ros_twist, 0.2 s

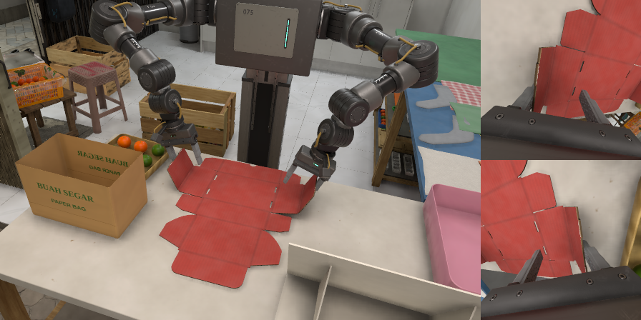R 521 -159 842, 2 31 -95, -5 -95 -32, 74. L 543 201 841, -2 -32 -95, -6 -94 32, 75. Base. Camera 1446 167 1533, -81 -14 -57, -21 98 6

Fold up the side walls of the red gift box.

right_twist: {linear: {x: 0.014, y: 0.024, z: -0.011}, angular: {x: 0.36, y: 0.01, z: 0.04}}
right_gripper: {position: 0.074}
left_twist: {linear: {x: 0.001, y: -0.015, z: -0.011}, angular: {x: -0.29, y: 0.06, z: 0.00}}
left_gripper: {position: 0.074}
cmd_vel: {linear: {x: 0.000, y: 0.000}, angular: {z: 0.00}}
